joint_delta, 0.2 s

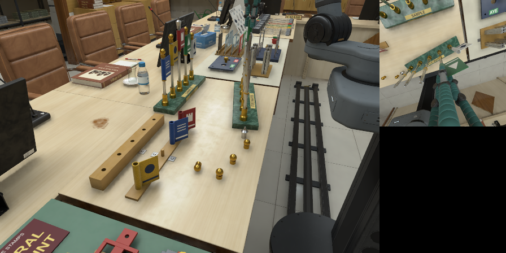R joints 28 11 14 85 -29 96 -94, 466 -288 340, 1 -1 -100, 44 -90 1, 17. Torso joints 771. Base. Camera 295 873 535, 30 -80 -52, -94 -35 0

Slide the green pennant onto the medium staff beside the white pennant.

R498503500515508480507496
